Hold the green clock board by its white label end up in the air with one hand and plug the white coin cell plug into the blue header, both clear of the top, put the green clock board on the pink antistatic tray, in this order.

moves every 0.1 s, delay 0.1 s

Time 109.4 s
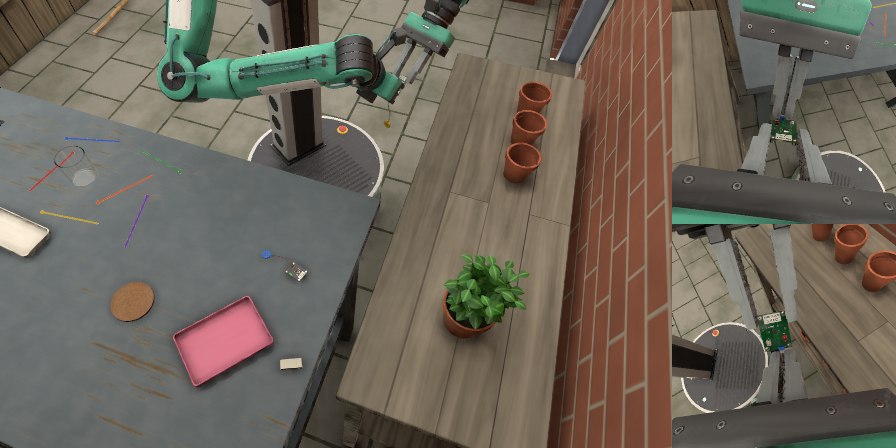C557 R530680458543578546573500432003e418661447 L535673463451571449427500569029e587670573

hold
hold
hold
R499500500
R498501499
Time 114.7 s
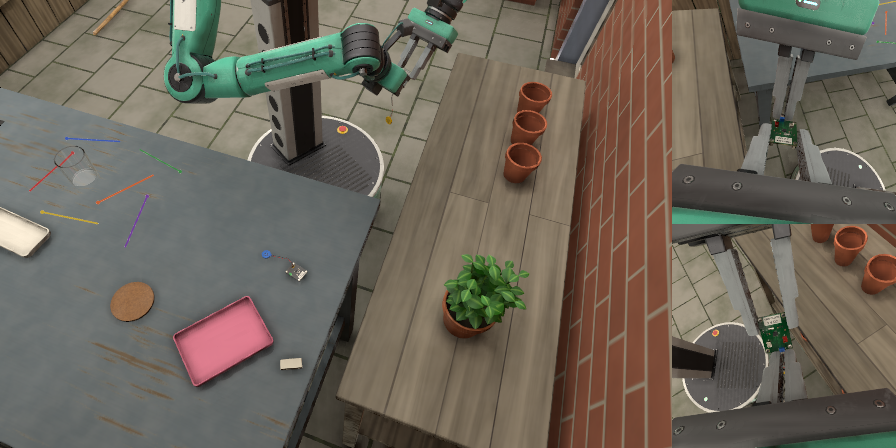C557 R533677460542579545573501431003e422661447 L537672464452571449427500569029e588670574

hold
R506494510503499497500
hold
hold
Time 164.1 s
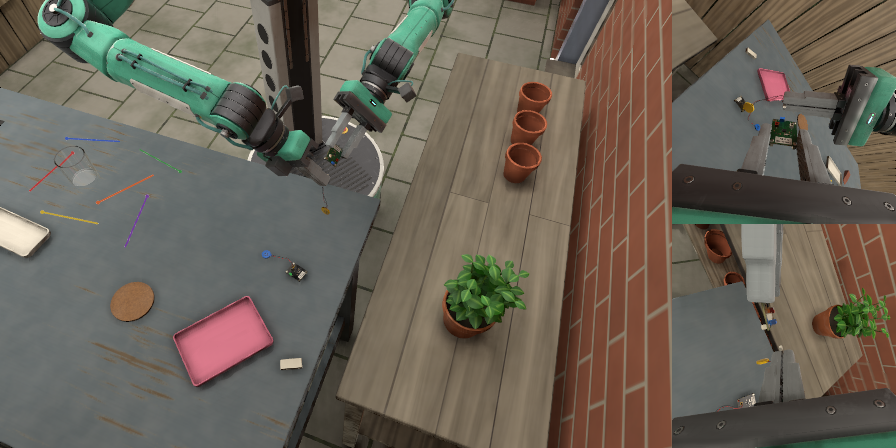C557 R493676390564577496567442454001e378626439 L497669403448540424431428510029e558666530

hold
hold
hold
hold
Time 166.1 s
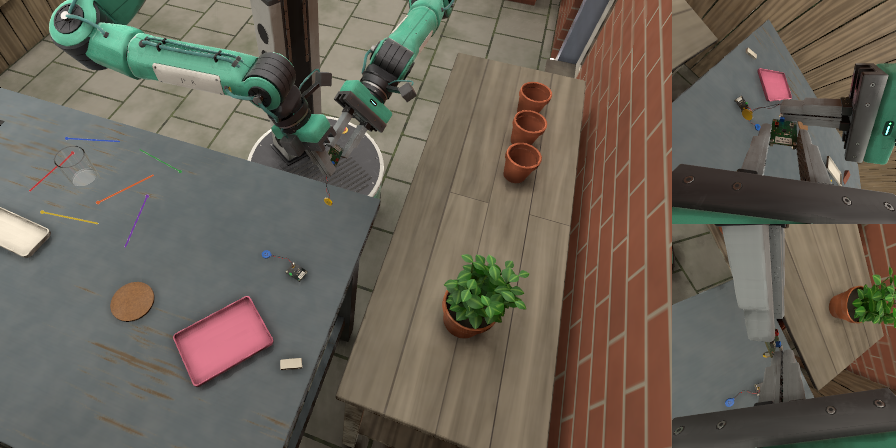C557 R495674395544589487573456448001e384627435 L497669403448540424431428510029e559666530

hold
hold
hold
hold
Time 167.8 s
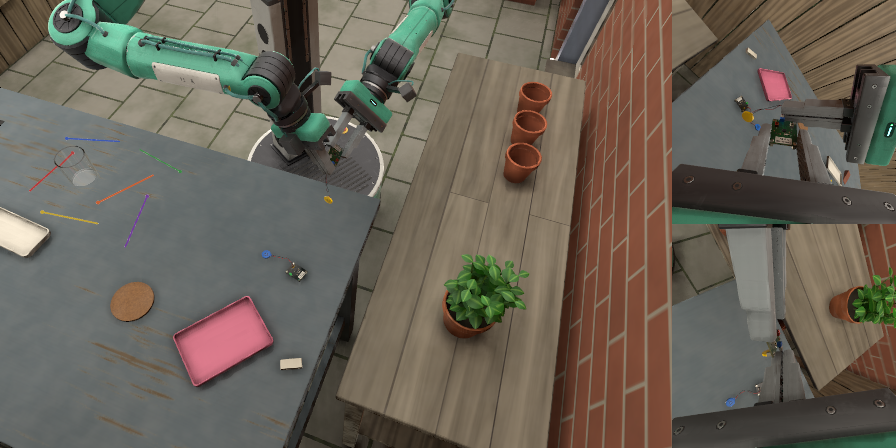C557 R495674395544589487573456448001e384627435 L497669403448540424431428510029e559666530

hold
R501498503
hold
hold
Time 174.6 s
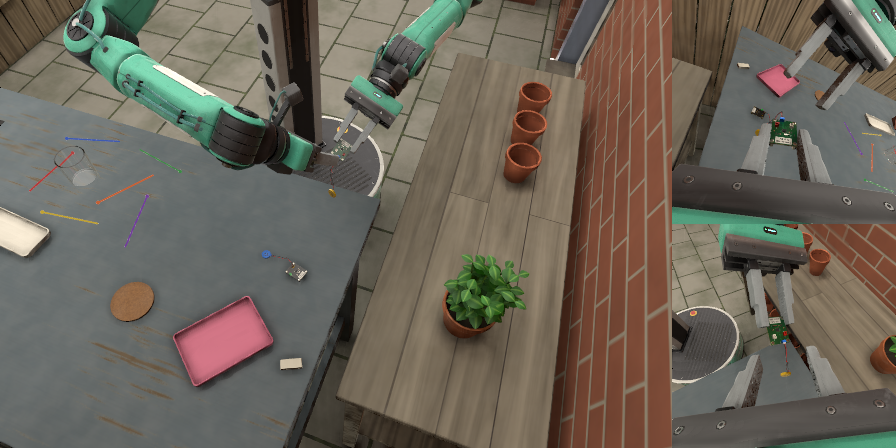C557 R493665398558566548573483434050e390629433 L501669406444544430417470547029e575657527

R507501509511500498500 L505499505492509487500
R508504510506500499500 L505499505492509488500
R507505509 L504499505492509488500
R505504506 L504499505492509488500
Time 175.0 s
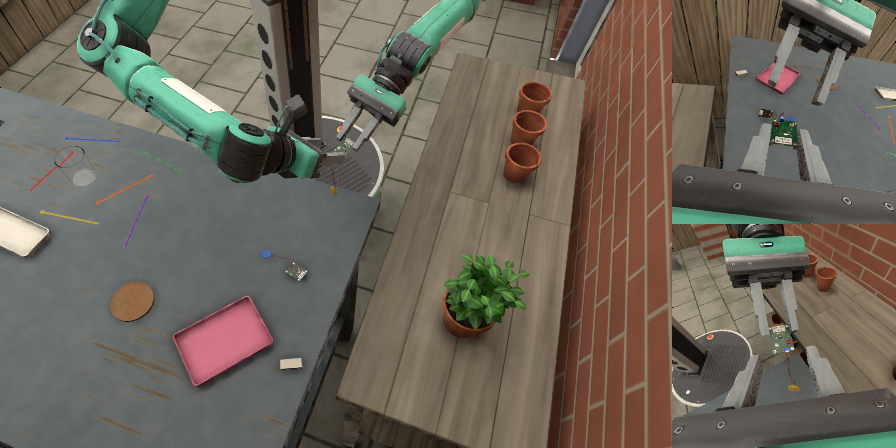C557 R496666401559557557573492433050e394633432 L503669408443546432421491560029e581652525

R503502504 L503499504493508489500
L503499504495506492500
L502499503497503496500
L501499502
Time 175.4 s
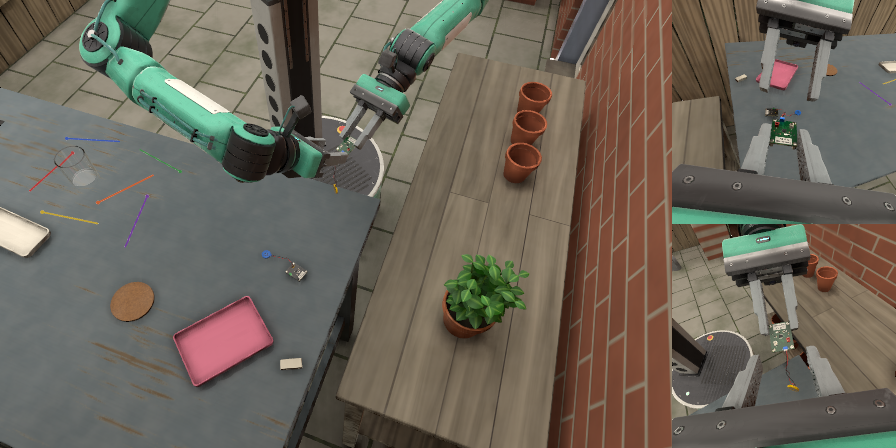C557 R497667402559557557573491432050e395633433 L504669409443548433427508568029e585647524

hold
hold
hold
hold
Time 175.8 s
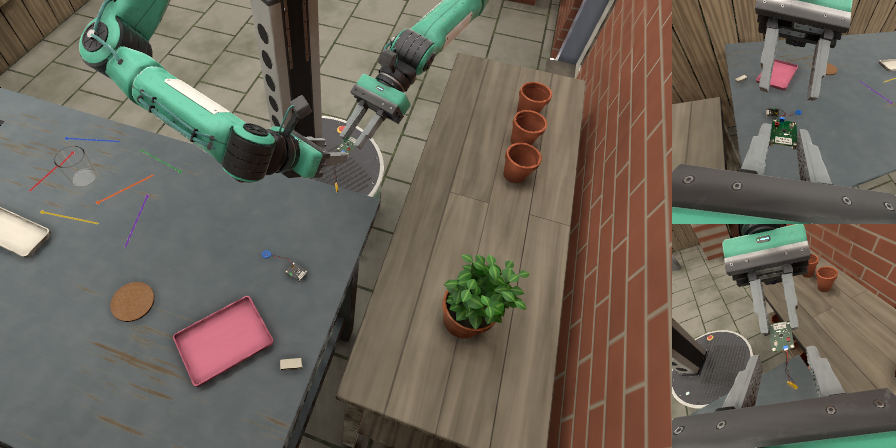C557 R497667402559557557573491432050e395633433 L504669409443547433427508568029e586647524

hold
hold
hold
R503502505
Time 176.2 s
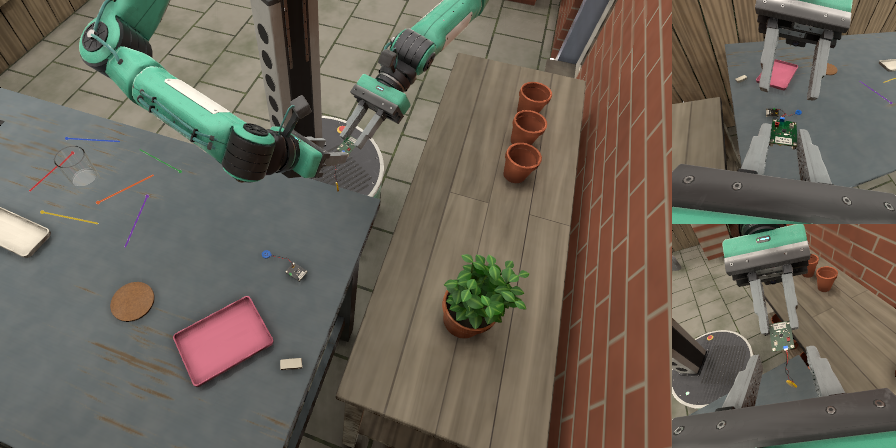C557 R497667402559557557573491432050e395633433 L504669409443547433427508568029e586647524

R507504508
R510507511
R510508512
R508507511
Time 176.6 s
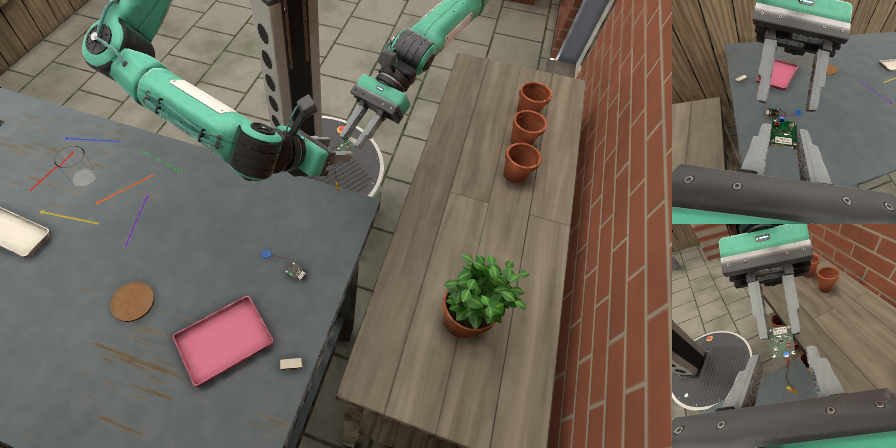C557 R500669405559557557573491433050e396635433 L504669409443547433427508568029e586647524

R507505508
R505504506
R504503505
hold
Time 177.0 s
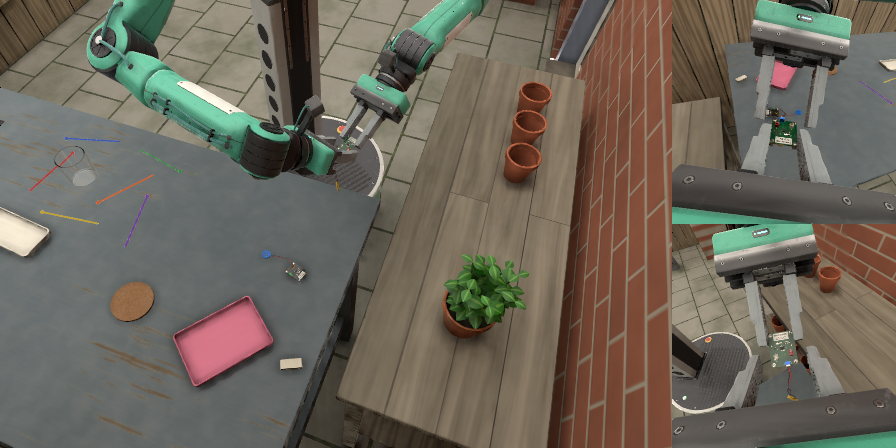C557 R502672408559557557573491432050e397637434 L504669409443547433427508568029e586647524

hold
R500499501500500501471
hold
hold
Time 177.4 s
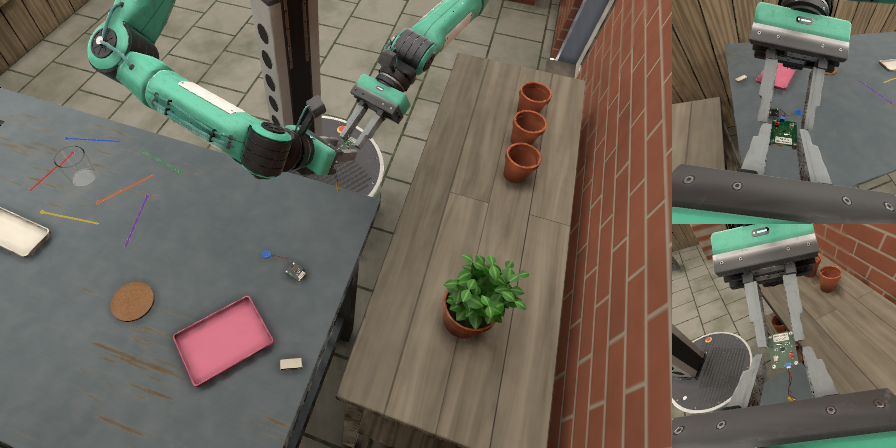C557 R503672408559558557573492432032e397637434 L504669409443547433427508568029e586647524

hold
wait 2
L500499502500500500521
hold
hold
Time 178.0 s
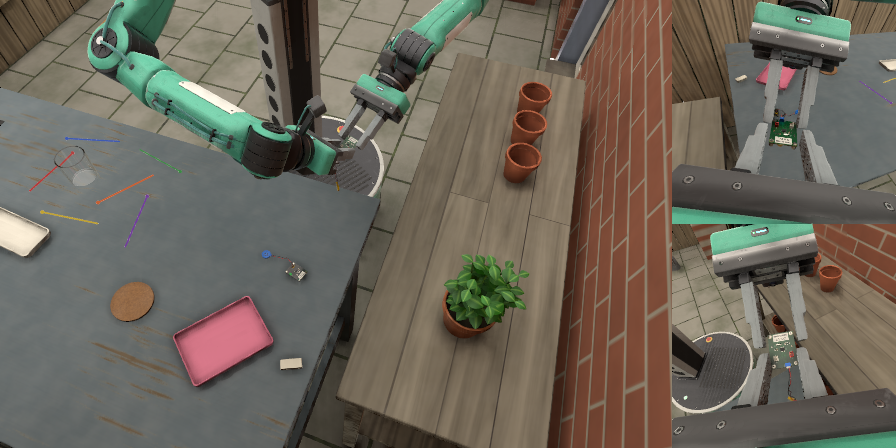C557 R503672408559558557573492432029e397637434 L504669409443548433427508568048e586647524

hold
R498499499 L503497504
R493500493 L507494509
R487500486500504500500 L512489515
R484501479501510501500 L516486520e521495513
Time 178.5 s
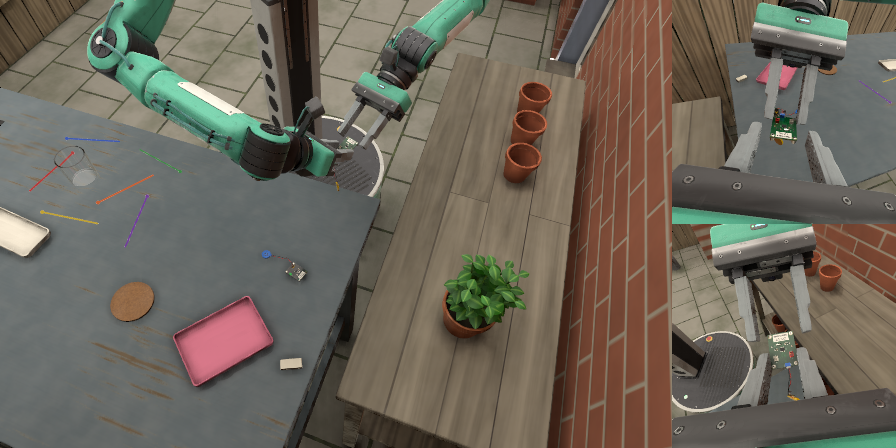C557 R501672406559558557573492433029e397636434 L505668410443548433427508568050e587647525

R482502476501515502500e484491503 L517485521
R483502475501517503500 L514487518
R485502476501518503500 L509491512
R485502476501519503500 L504496506
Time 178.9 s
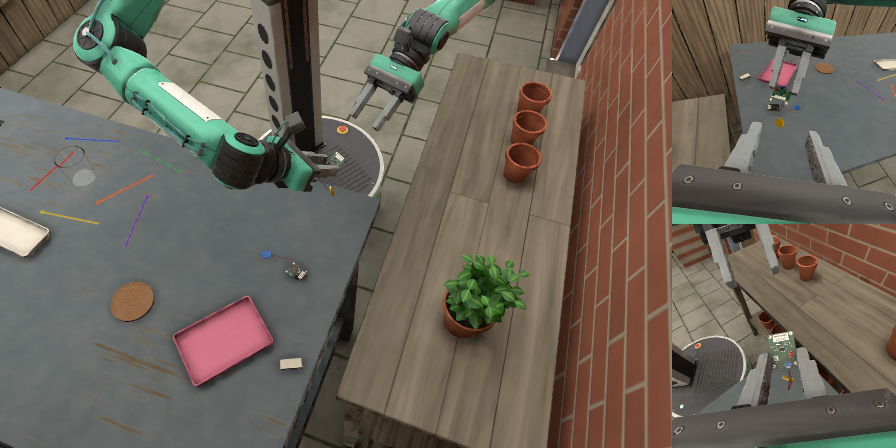C557 R495673397567559546560495420029e391633435 L511663418443548433427508568050e595645531

R485502476501519503500
R485502476501519503500
R485502476501519503500
R485502476500519502500
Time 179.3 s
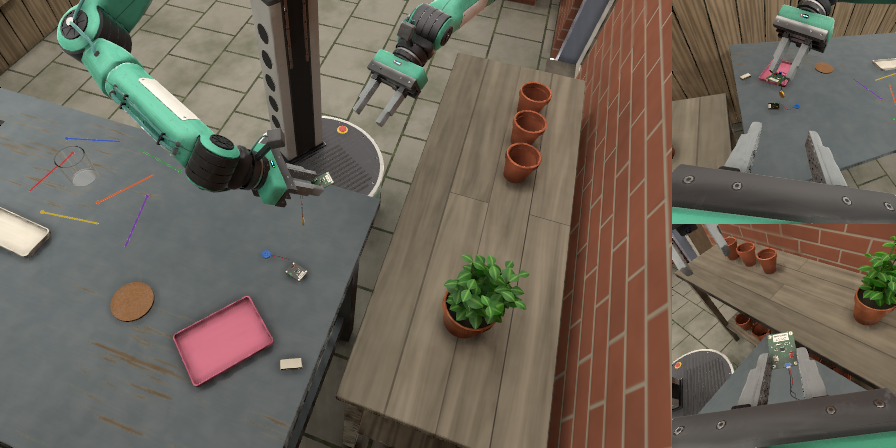C557 R489674386574561528536499407029e384630437 L512662419443548433427508568050e596645532

R484502477500519502500
R484502477501519503500
R483502476501518503500
R484502476501518503500
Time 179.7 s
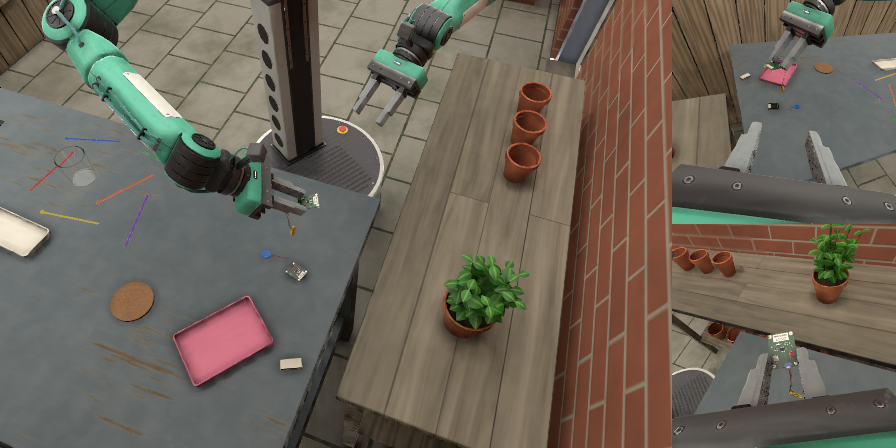C557 R482676375577564508510501400029e379627439 L512662419443548433427508568050e596645532

R483502476501519503500
R483502476501519503500
R483502477501519503500
R482502477501519503500
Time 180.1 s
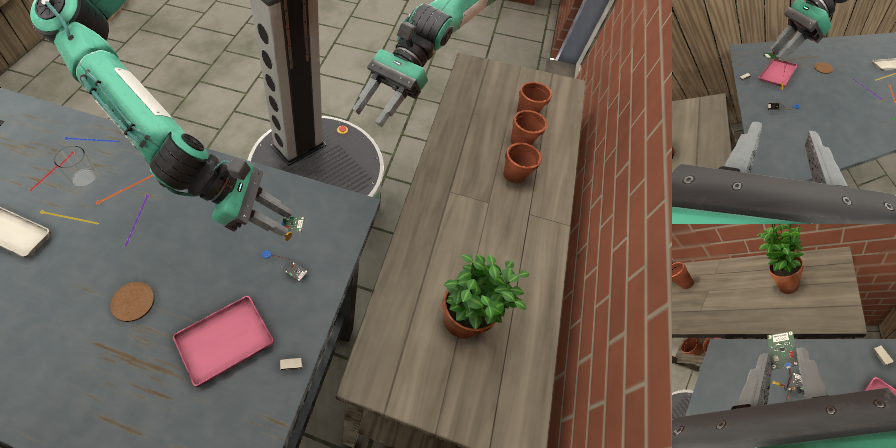C557 R476677365573567490483503402029e376623440 L512662419443548433427508568050e596645532

R482502477501519503500
R482501477501519502500
R482501477501518503500e500492496
R482502477501518503500e502494495
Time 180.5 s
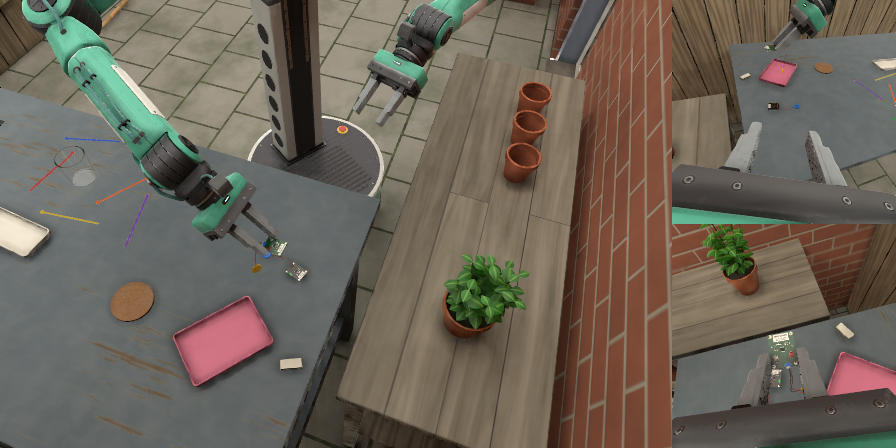C557 R468679354565570472457504410029e374620439 L512662419443548433427508568050e596645532

R483502479501517503500e503496495
R487501483500515502500e504502497
R491500485500513502500e509525505
R493501486501512502500e521555514
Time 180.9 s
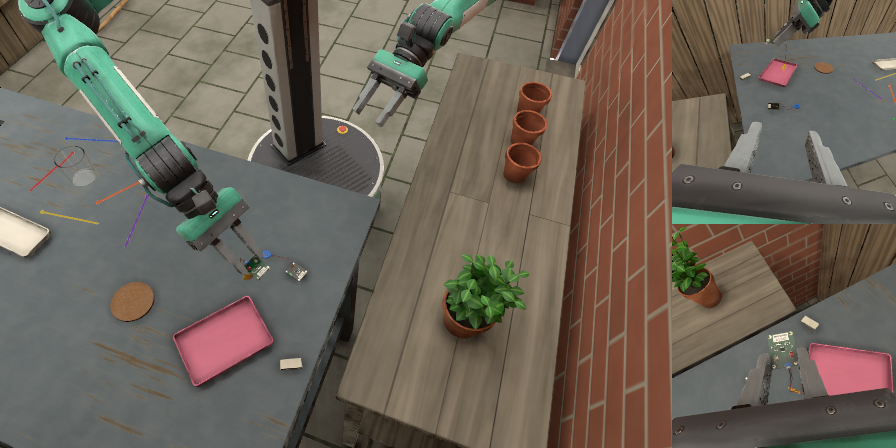C557 R462680345554573458436503423029e375618438 L512662419443548433427508568050e596645532

R487504486501513502500e532572521
R482506486501514503500e538565520
R481513487501514503500e536547513
R484520487501513502500e534533507
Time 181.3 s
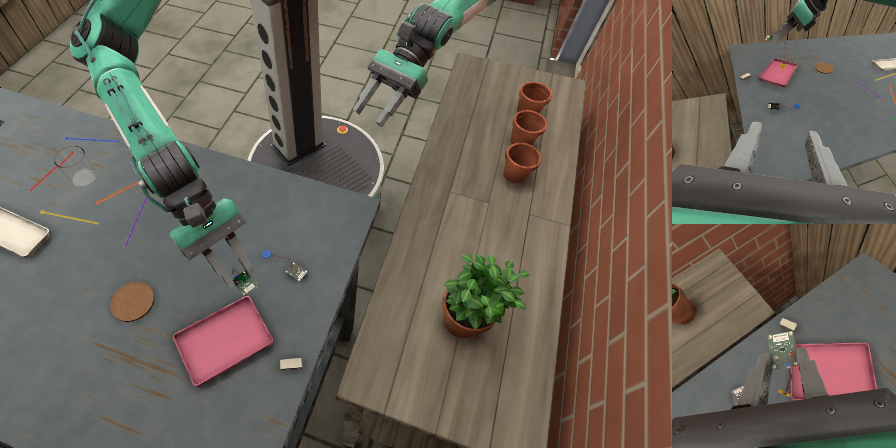C557 R457681338543575450423502436029e386642445 L512662419443548433427508568050e596645532

R488527490501509502500e532528507
R492530495e531526508
R494530497e530523508
R493530497e530520507
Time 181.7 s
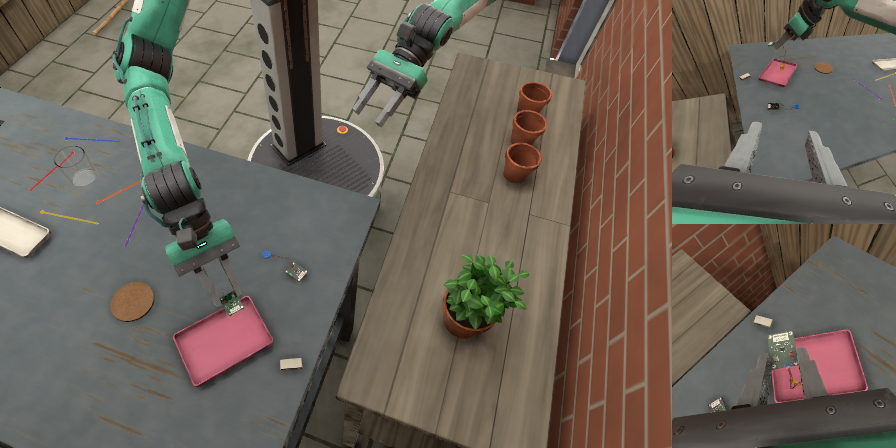C557 R451691333535577446416501446029e398654448 L512662419443548433427508568050e596645532

R490528495e523513503
R487527494e513504498
R484524492
R483523492
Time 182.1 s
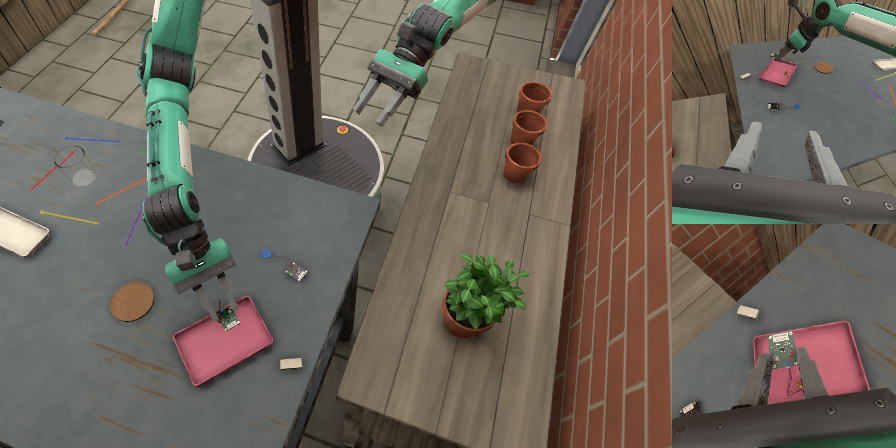C557 R447703330535577446416500446029e407660450 L512662419443548433427508568050e596645532

R483523492
R483523492
R485520492
R488516494
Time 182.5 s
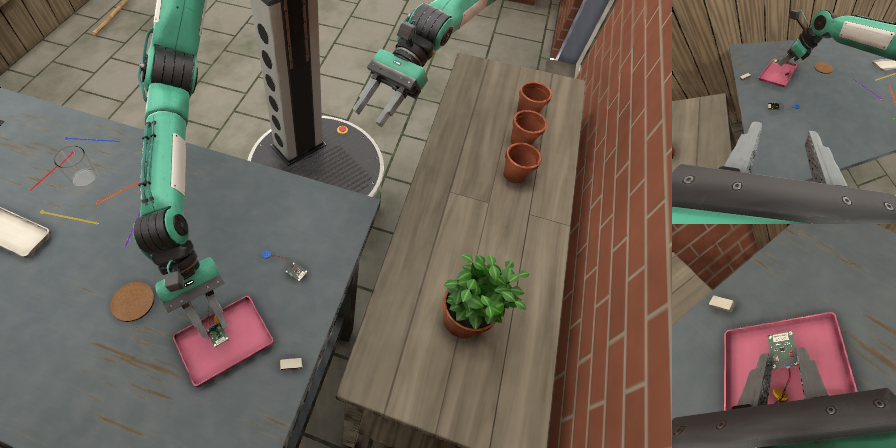C557 R440714326535577446416501446029e410658446 L512662419443548433427508568050e596645532

R493509497
R497503500
hold
hold
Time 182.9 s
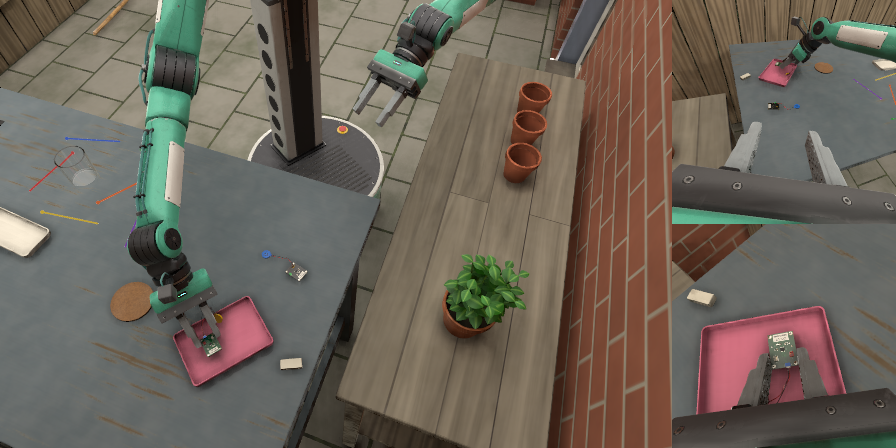C557 R437719323535577446416500446029e412656444 L512662419443548433427508568050e596645532

hold
hold
hold
hold
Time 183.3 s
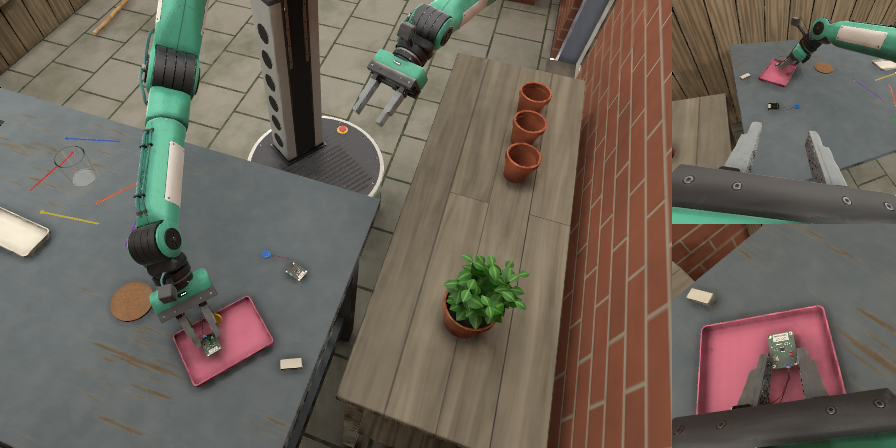C557 R437719323535577446416500446029e412656444 L512662419443548433427508568050e596645532

hold
hold
hold
hold
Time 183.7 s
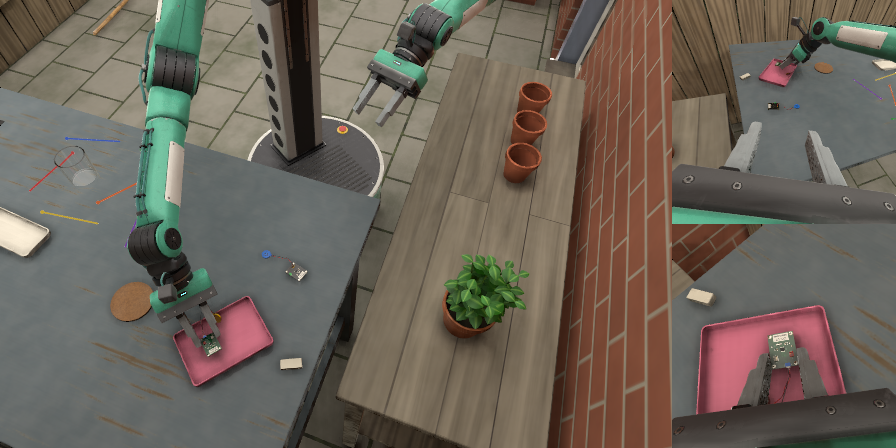C557 R437719323535577446416500446029e412656444 L512662419443548433427508568050e596645532

hold
hold
hold
hold
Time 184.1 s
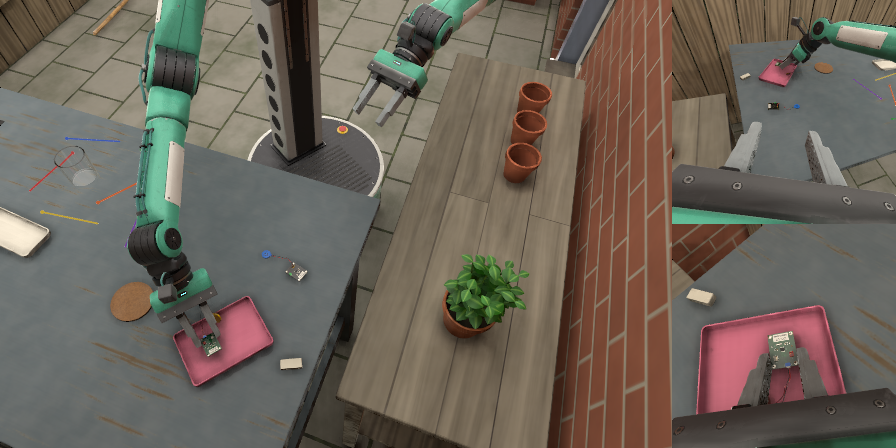C557 R437719323535577446416500446029e412656444 L512662419443548433427508568050e596645532

hold
hold
hold
R500499501
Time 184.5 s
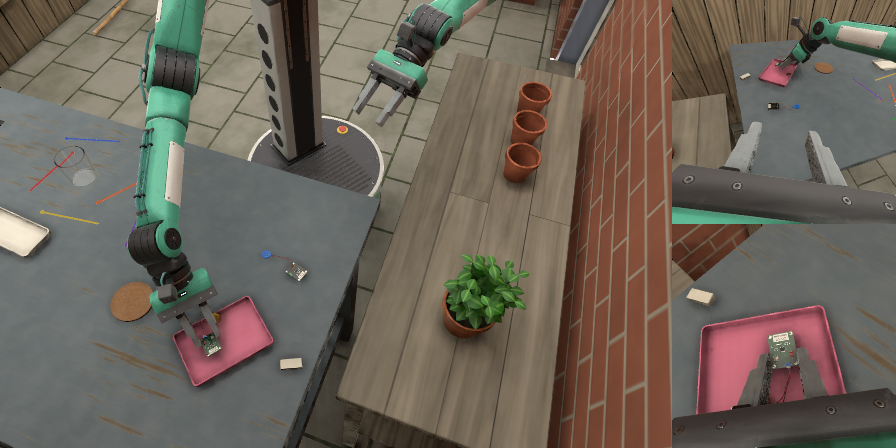C557 R437719323535577446416500446029e412656444 L512662419443548433427508568050e596645532

R501500500
R502502499
R502502498
R502502498
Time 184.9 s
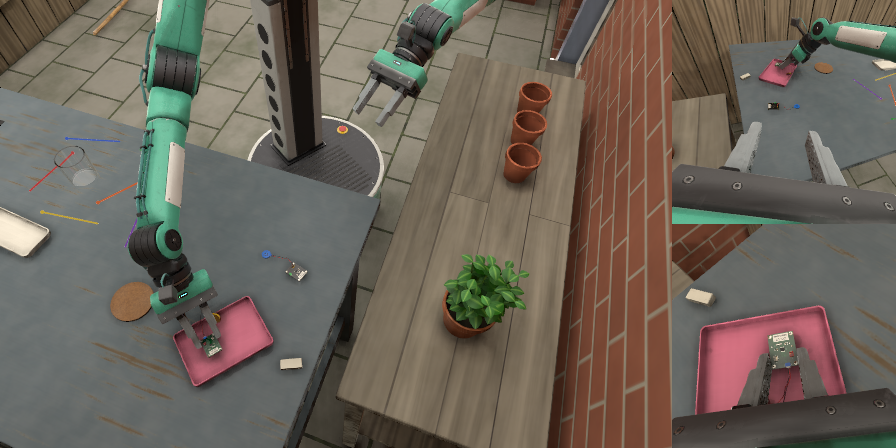C557 R437719323535577446416500446029e413656443 L512662419443548433427508568050e596645532

R502502498
R502503499
R502502498
R502502498
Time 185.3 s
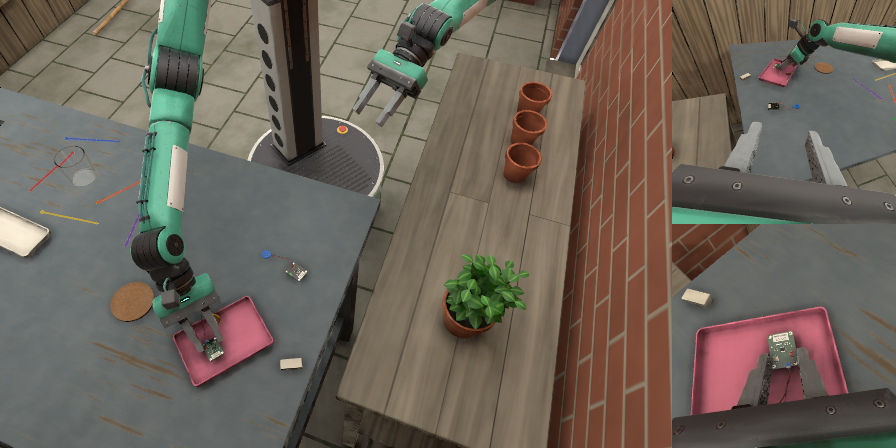C557 R438721322535577446416500446029e415654441 L512662419443548433427508568050e596645532

R501502500
R500502501
R500501501
R501501501
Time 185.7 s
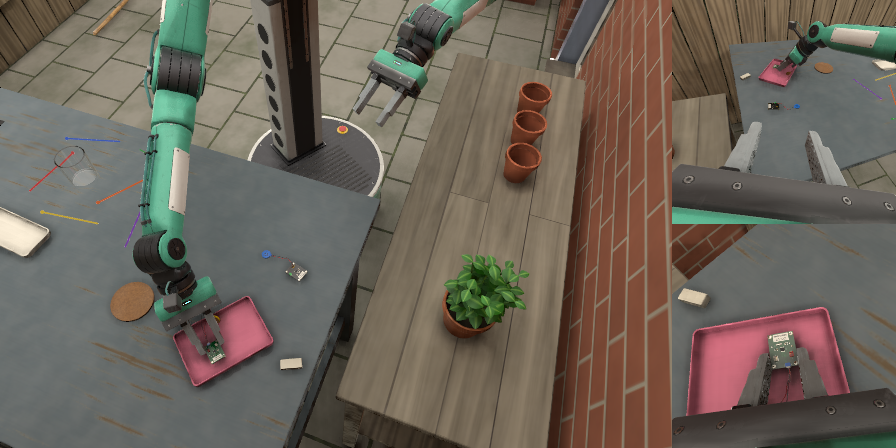C557 R438723321535577446416500446029e417653440 L512662419443548433427508568050e596645532

R501502502
R500502502
R500499501
R500499502
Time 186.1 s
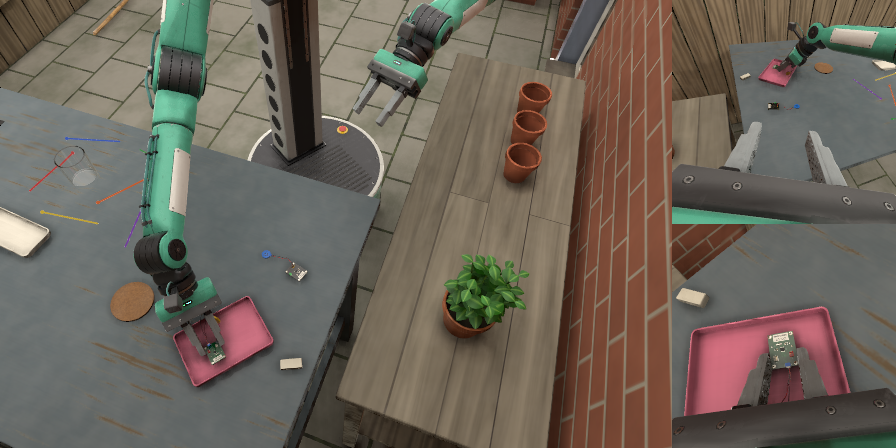C557 R438723321535576446416500446029e417653439 L512662419443548433427508568050e596645532

hold
hold
hold
hold
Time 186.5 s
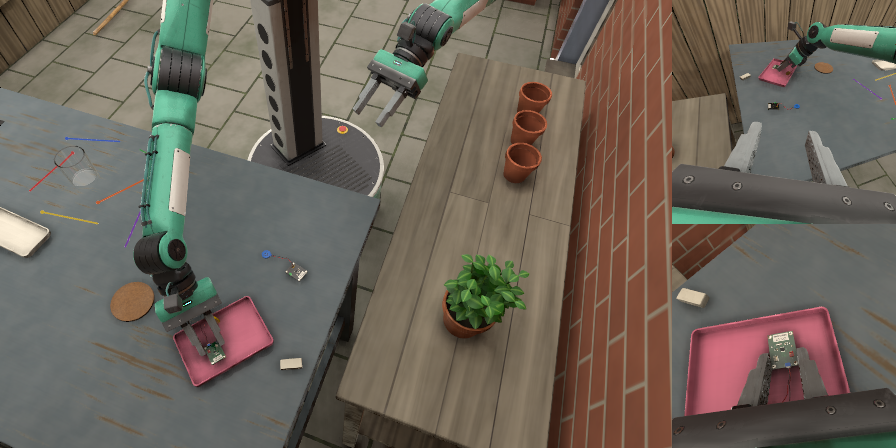C557 R438723321535576446416500446029e417653439 L512662419443548433427508568050e596645532

hold
R500499501500500500517
hold
hold
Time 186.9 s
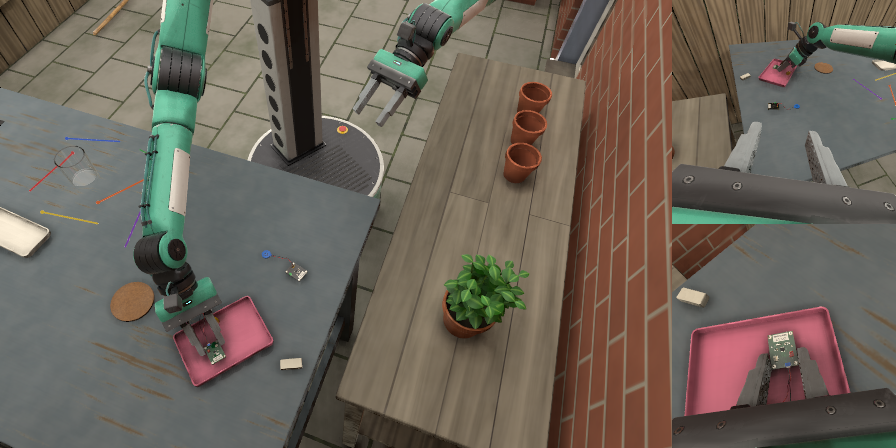C557 R438723321535577446416500446041e417653439 L512662419443548433427508568050e596645532

R501499502
hold
R501496502
R500491501
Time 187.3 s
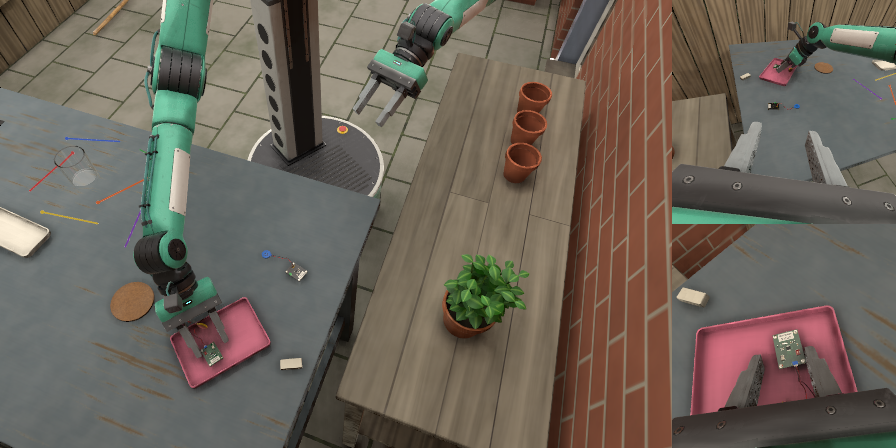C557 R438723321535577446416500446046e417653440 L512662419443548433427508568050e596645532

R499483501
R498476503
R496470508
R493464513
